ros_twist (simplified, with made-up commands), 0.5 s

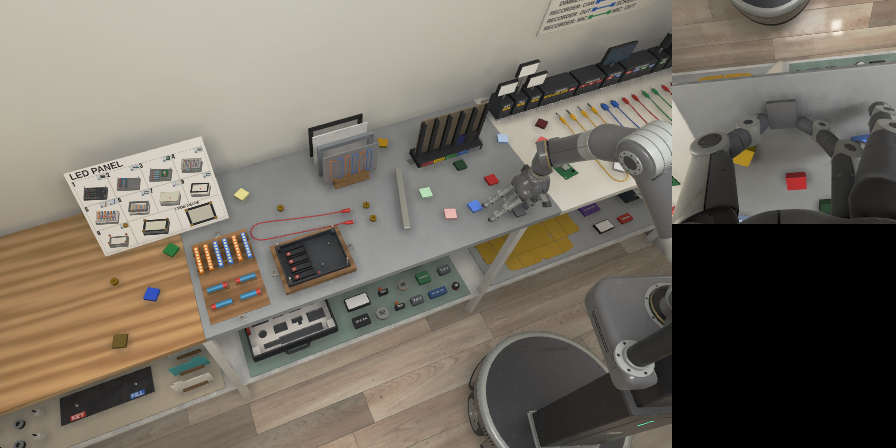R 537 210 27, 1 1 -100, -18 98 1, 36, tips 0 -32 176, 30 113 166, 0 27 178, -30 111 168. Base. Camera -352 884 1334, 54 -2 -84, -4 -100 0

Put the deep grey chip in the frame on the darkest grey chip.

twist: {linear: {x: 0.008, y: 0.002, z: 0.166}, angular: {x: 0.12, y: -0.43, z: 0.03}}
gripper: {position: 0.021}
thumb: {thumb_x: 0.000, thumb_y: 0.000, thumb_z: 0.000}
index: {index_x: 0.000, index_y: -0.019, index_z: 0.009}
middle: {middle_x: 0.000, middle_y: 0.000, middle_z: 0.000}
ring: {ring_x: 0.000, ring_y: -0.002, ring_z: 0.002}
cmd_vel: {linear: {x: 0.000, y: 0.000}, angular: {z: 0.000}}
